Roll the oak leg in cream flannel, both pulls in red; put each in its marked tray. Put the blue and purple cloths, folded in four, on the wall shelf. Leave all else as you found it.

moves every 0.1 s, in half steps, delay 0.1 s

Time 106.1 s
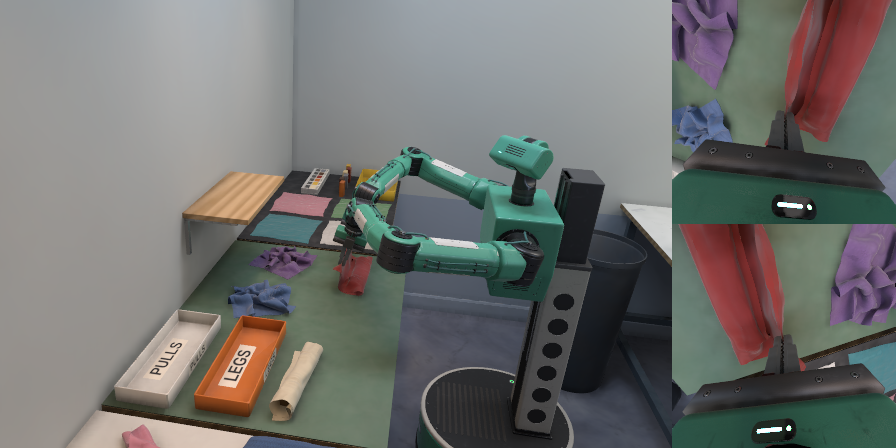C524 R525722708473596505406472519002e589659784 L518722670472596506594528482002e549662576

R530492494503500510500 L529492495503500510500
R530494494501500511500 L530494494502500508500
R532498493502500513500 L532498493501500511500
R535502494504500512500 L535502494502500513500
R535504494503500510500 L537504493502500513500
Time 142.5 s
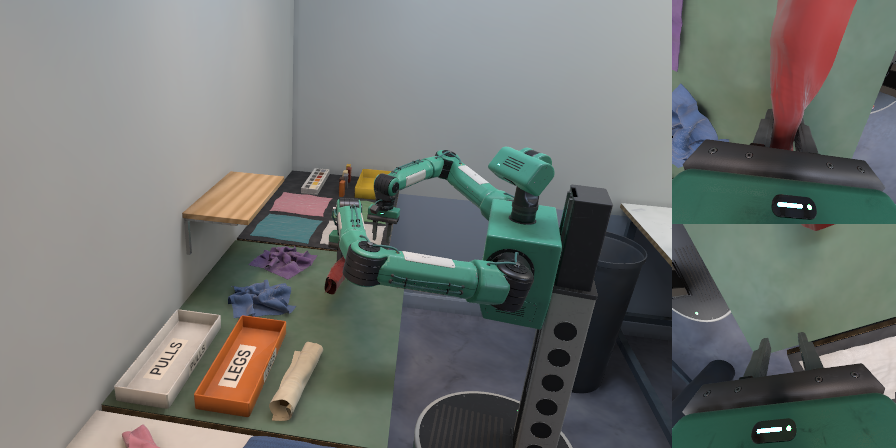C524 R553717709499600500406499533040e621659773 L517719653500600500594500467028e524663560

B500506497
B500505498
B500504498
B500503499
hold
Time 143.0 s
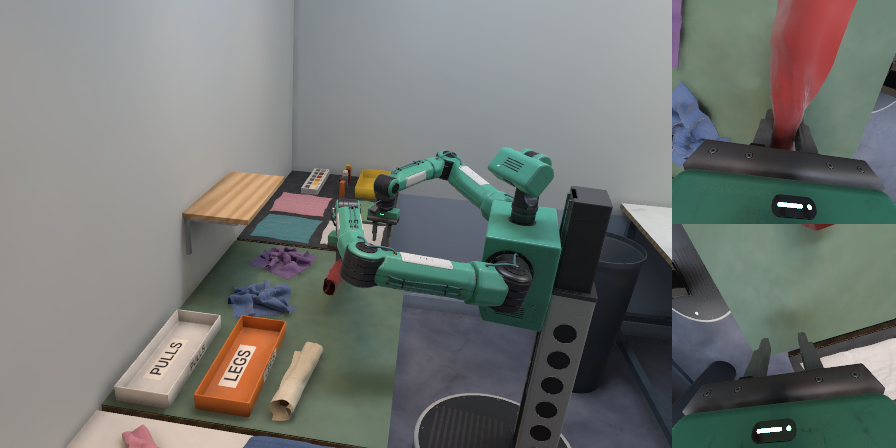C524 R553717707499600500406500534040e621659771 L517719651500600500594500466028e523663559

hold
B500501499
hold
B500503499
B500504498
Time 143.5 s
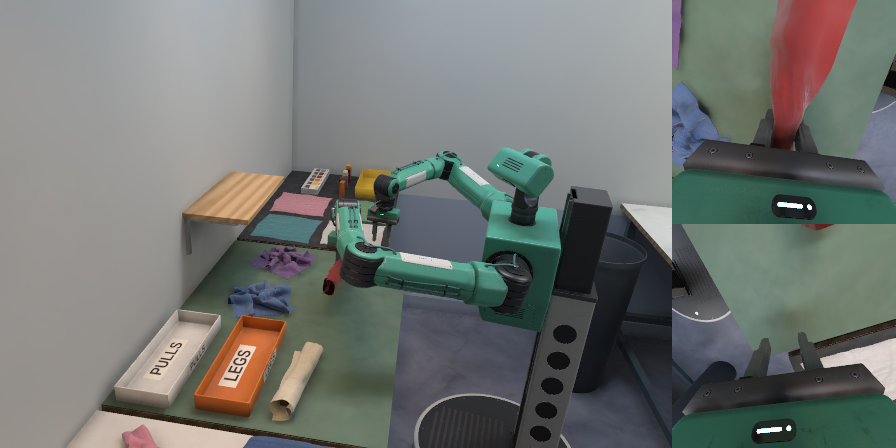C524 R553717707499600500406500534040e621659771 L517719651500600500594500466028e523663558

B501505497
B501506497
B500507497
B500507497
B500508496
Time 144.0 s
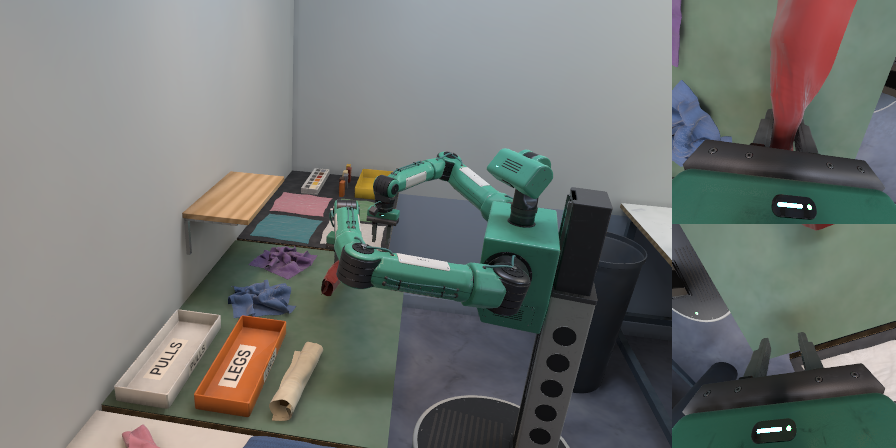C524 R552717705499600500406499535040e621659768 L516719649500600500594500465028e521663557

B500509496
B501509496
B501510495
B501510495
B500510495
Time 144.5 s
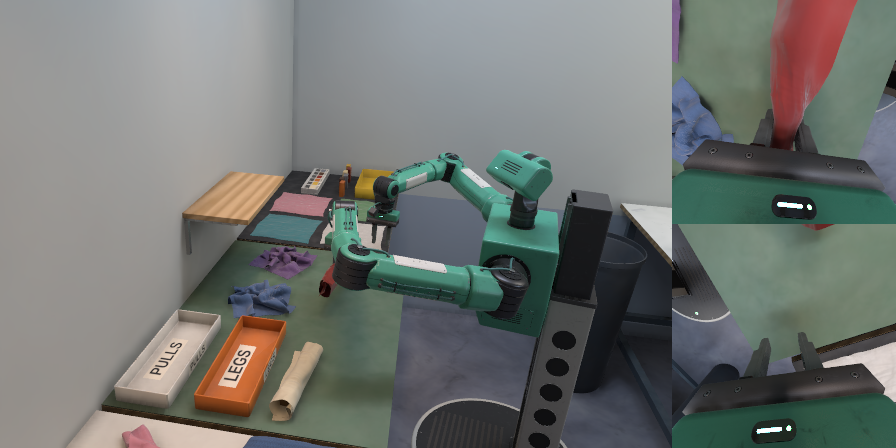C524 R552717702500600500407500537040e622659764 L514719647500600500593499463028e518663554

B500510495
B500511495
B501511495
B501510495
B501509496
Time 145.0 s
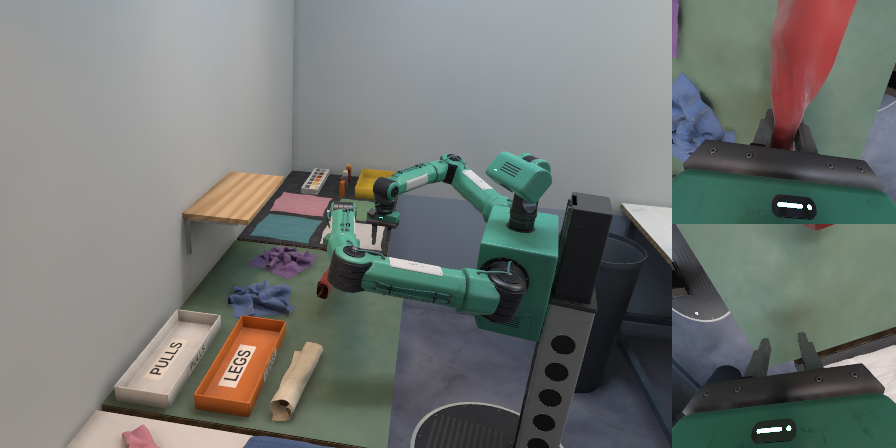C524 R551717699499600500408500539040e623659759 L512719645500600500592500461028e514663552

B500509496
B500509496
B500508496
B501507497
B501506497
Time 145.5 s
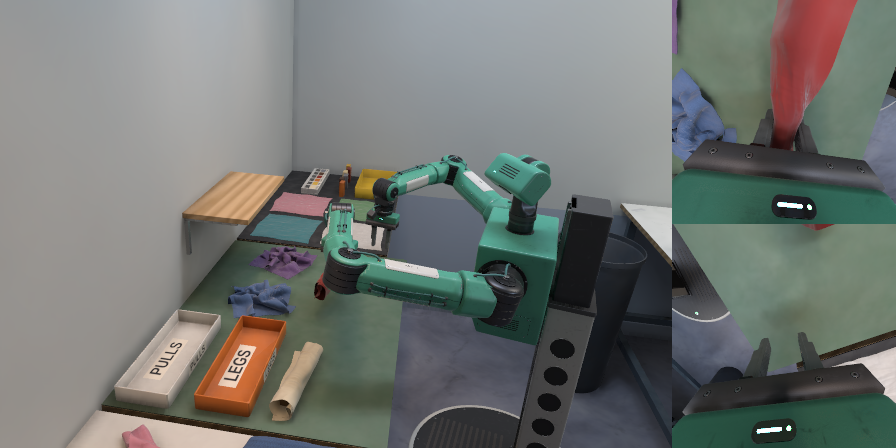C524 R551717696499600500408499540040e623659755 L511719642500600500592500460028e511663550

B500505497
B500505498
B500504499
B500502499
hold
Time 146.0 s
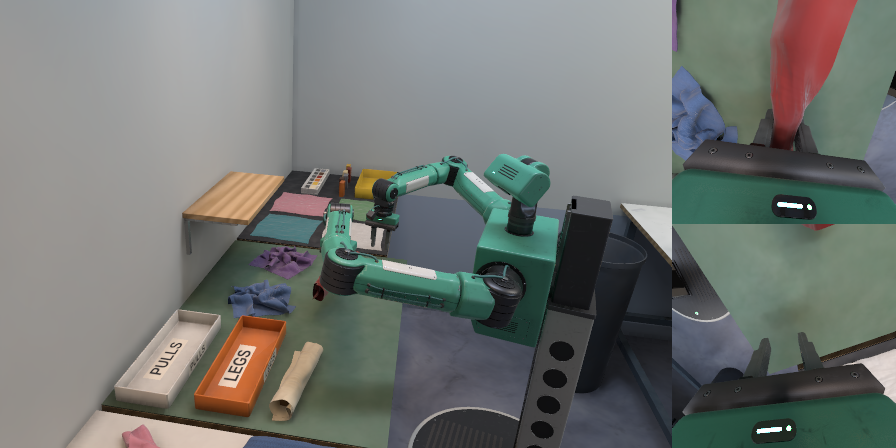C524 R550717695499600500409500541040e623659753 L510719641500600500591500459028e510663549

hold
B500501499
B500503499
B500504498
B500504498
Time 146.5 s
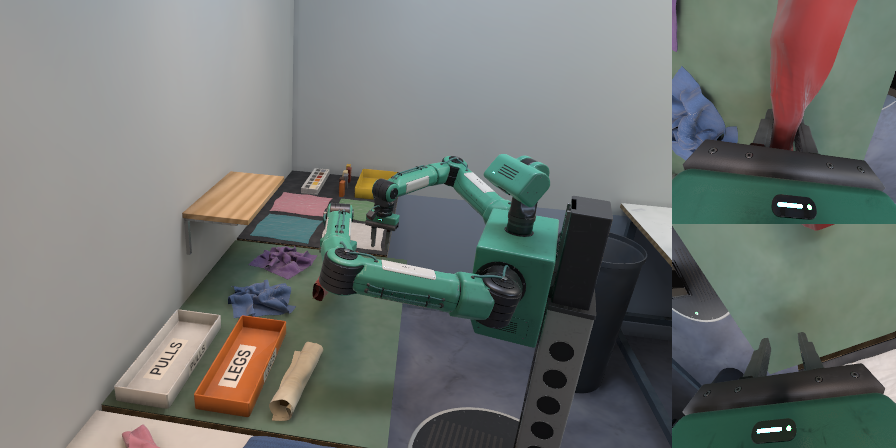C524 R550717694499600500409500541040e623659753 L510719641500600500591500459028e509663548

B501505498
B501506497
B500507496
B500508496
B500509496
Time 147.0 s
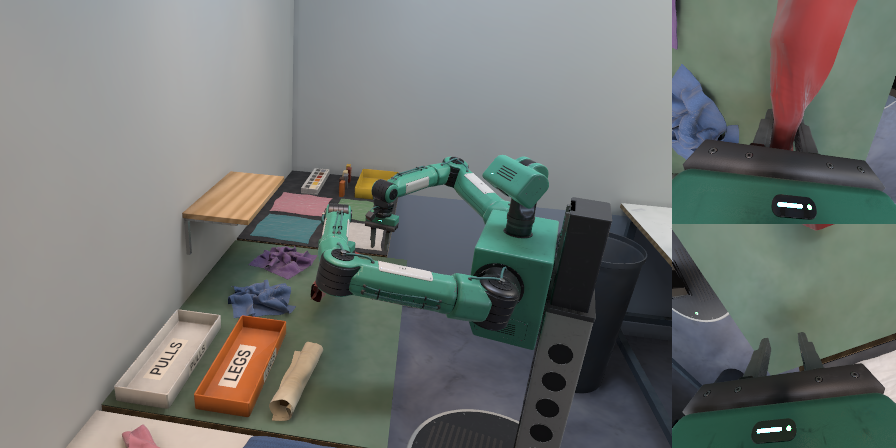C524 R550717692499600500409500542040e624659750 L509719640500600500591500458028e507663547

B501509496
B501510496
B501510495
B500510495
B500510495
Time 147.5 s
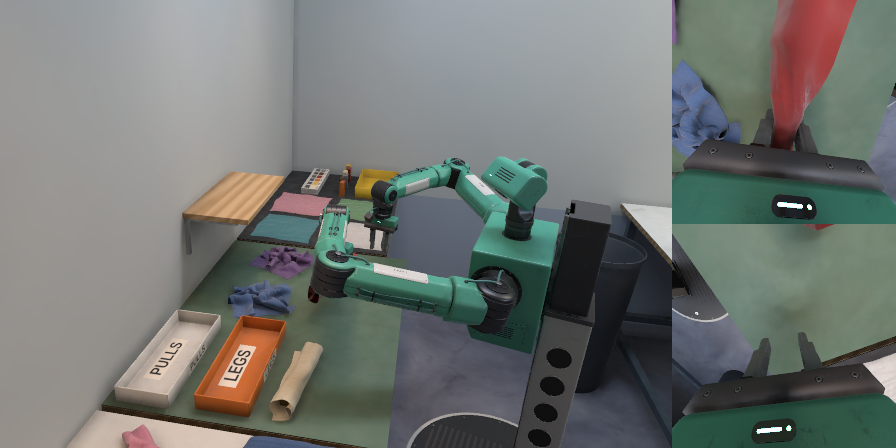C524 R549717689500600500410500544040e624659745 L507719637500600500590499456028e504663545

B500511495
B501510495
B501510495
B501510496
B500509496
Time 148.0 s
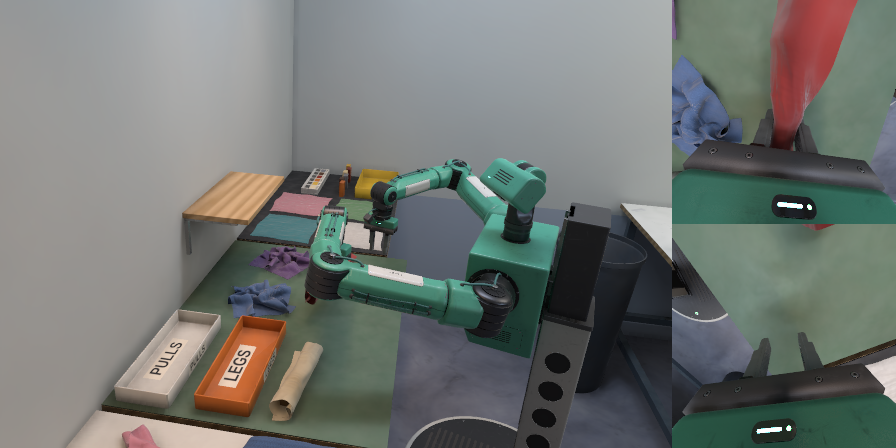C524 R548717686499600500411500545040e624659741 L505719635500600500589499455028e500663542

B500508496
B500508496
B501507497
B501506497
B500505498
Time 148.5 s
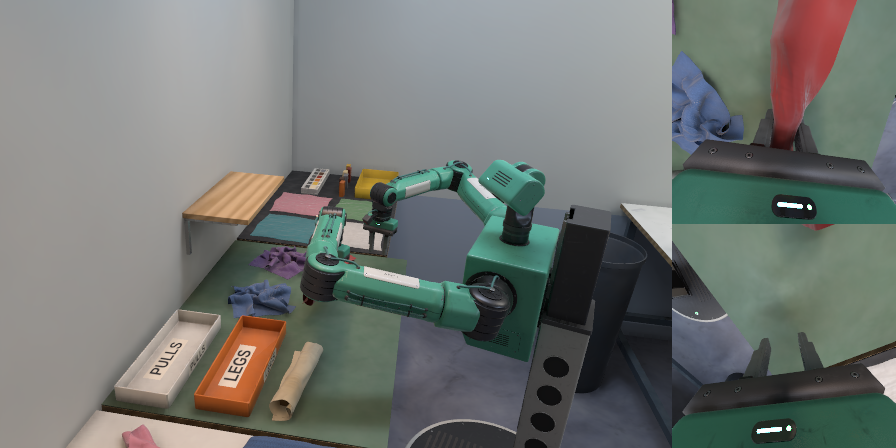C524 R548717684499600500411500546040e624659737 L504719633500600500589500453028e498663541

B500504498
B500503498
hold
hold
B500501500
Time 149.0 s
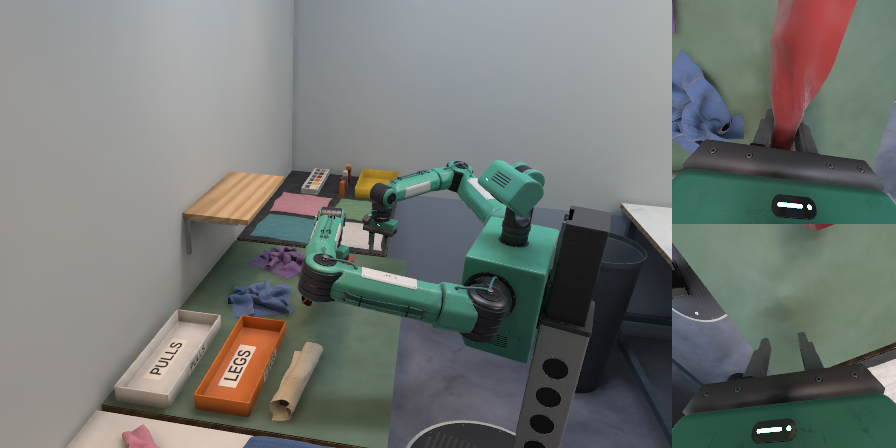C524 R548717683499600500412500547040e624659736 L504719633500600500588500453028e497663540

hold
B500503499
B500505498
B500506497
B501506497
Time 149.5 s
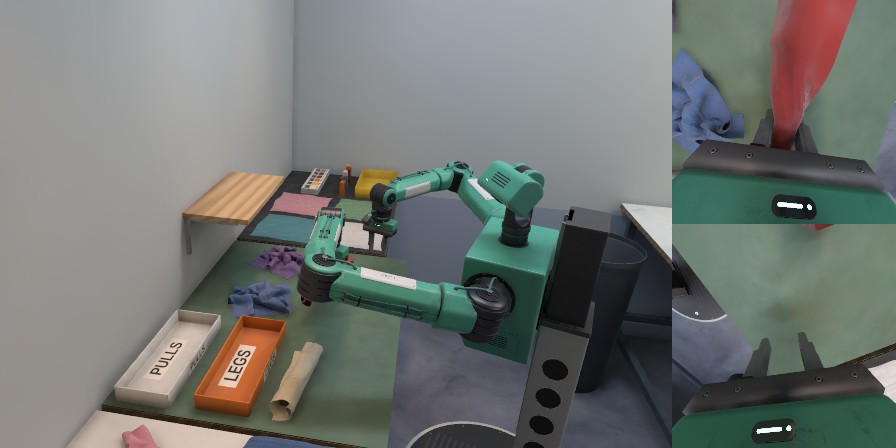C524 R547717682499600500412500547040e624659735 L503719632500600500588500452028e496663539

B501507496
B500508496
B500509496
B501509496
B501510495
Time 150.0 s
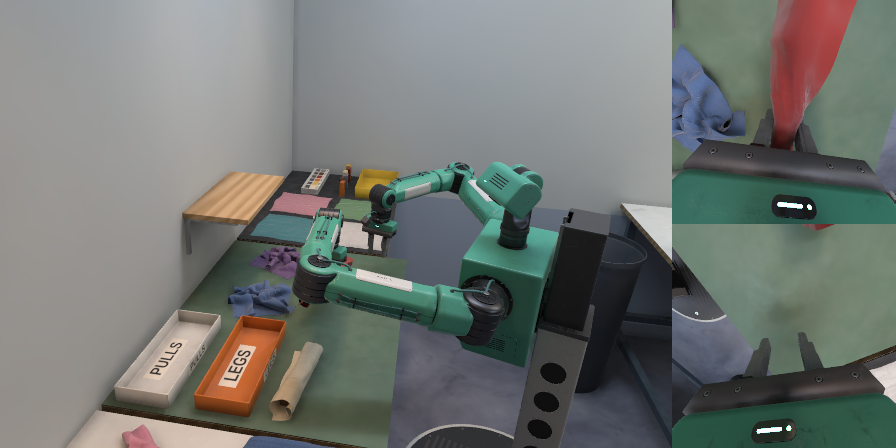C524 R547717679499600500413499549040e624659731 L502719630500600500587500451028e493663538

B500510495
B500510495
B501510495
B501511495
B500510496
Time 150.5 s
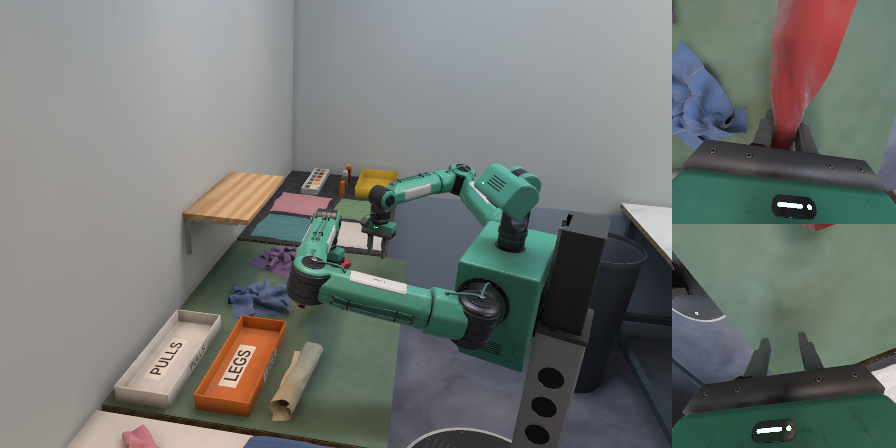C524 R545717676499600500414500550040e624659726 L500719628500600500586500450028e489663535

B500509496
B501509496
B501508496
B500507496
B500506497
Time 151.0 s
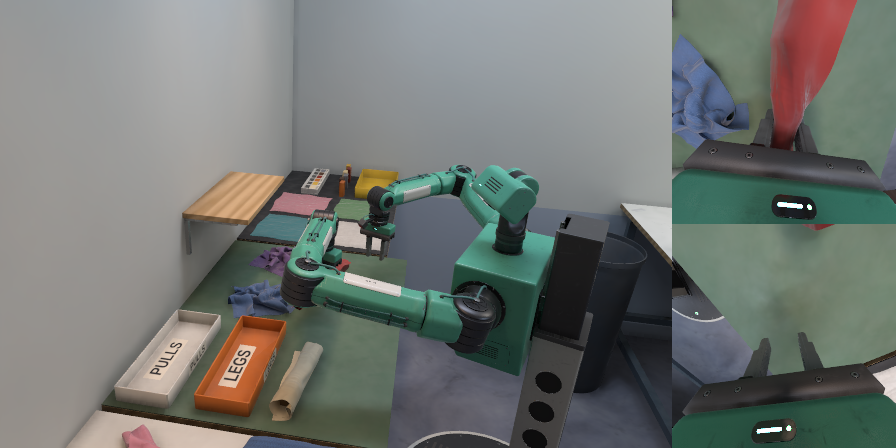C524 R544717673500600500415500552040e624659723 L498719626500600500585499448028e486663534

B500505498
B500504498
B500503498
hold
hold
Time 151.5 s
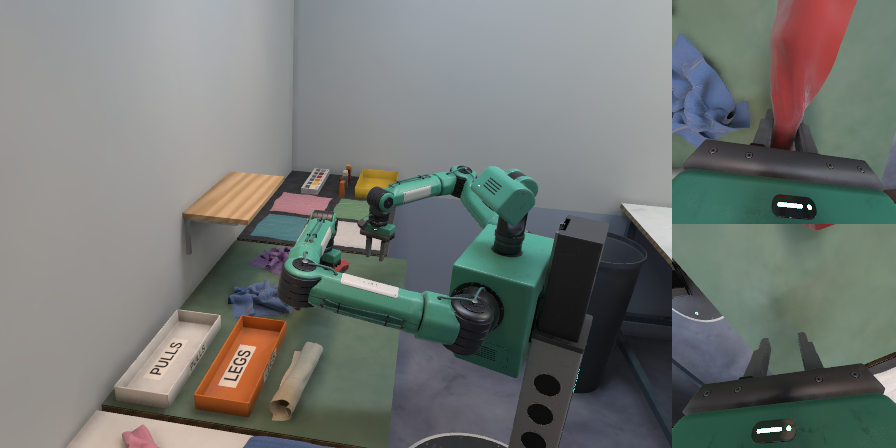C524 R544717672499600500415500552040e624659721 L497719625500600500585500448028e485663533

hold
L476492474501498502500
L450488449502494504500
L440486438503492505500
L442488442501494506500e499494443
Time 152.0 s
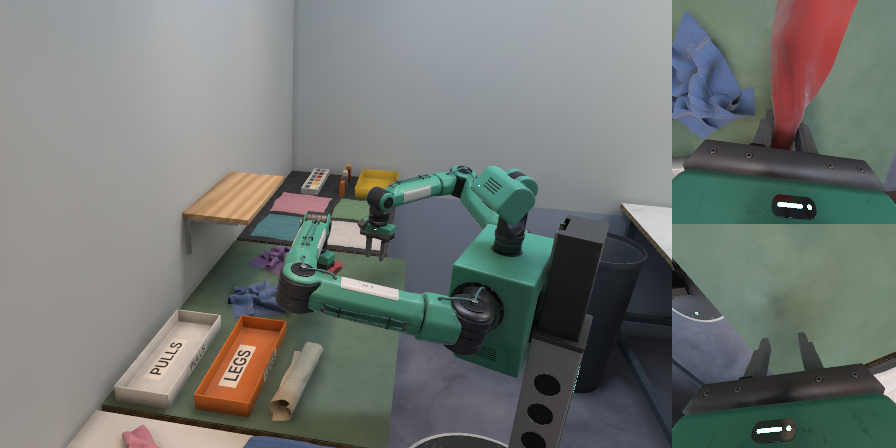C524 R544717672499600500415500552040e624659721 L487717615497600501587503451028e484664523

L442488446501494506500
L443488448501494506500
L443490448501494506500
L440490447503492505500
L441492449503492505500e505500455
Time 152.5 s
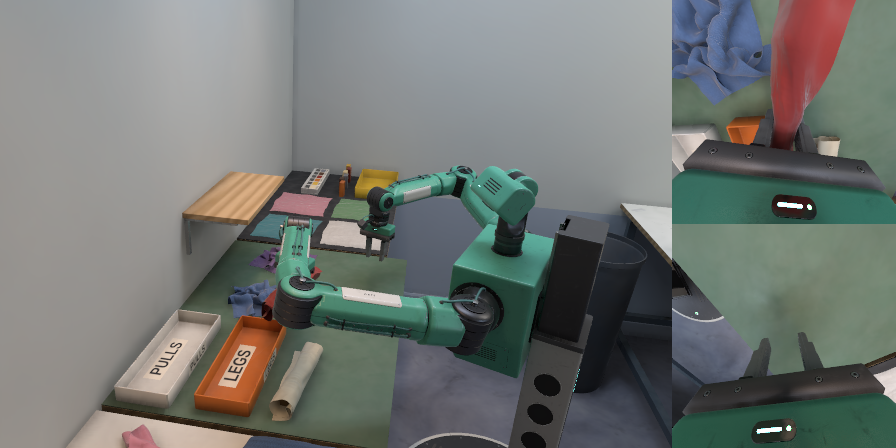C524 R544717673499600500415500552040e624659721 L471715601492600502590508457028e484664508

L443492452501494506500
L441492453501494506500
L441494453501494506500
L444496454501494506500
L443496457501494506500
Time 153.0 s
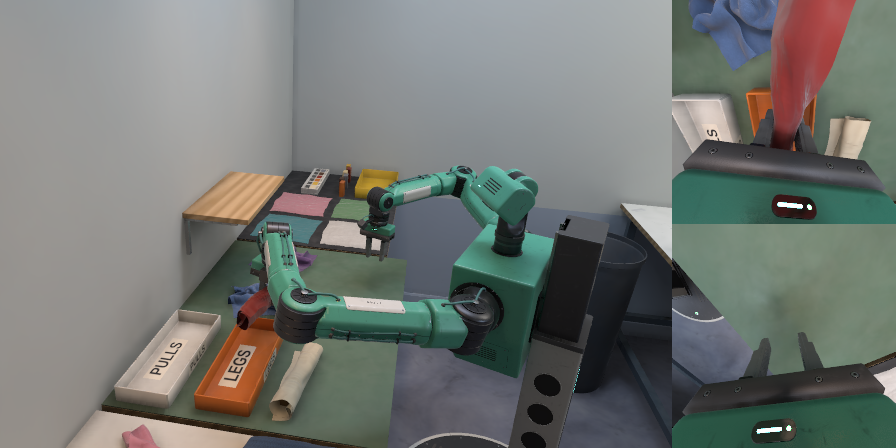C524 R544717672499600500415500552040e624659721 L456714589487599503592513462028e486665498

L442498459503494505500e505504478
L442498459504494507500e505498479
L442496459502494508500
L440496460502494508500
L441498462503494510500
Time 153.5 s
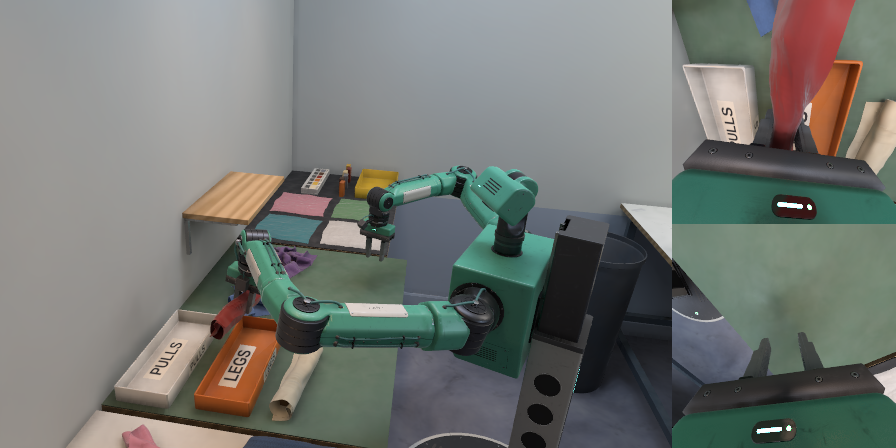C524 R544717672499600500415500552040e624659721 L439714578481598504593519467028e487665491

L439500463504494509500
L440500465504494507500
L440500465502494508500
L439500467503494510500e501502497
L439500467503494510500e499500503
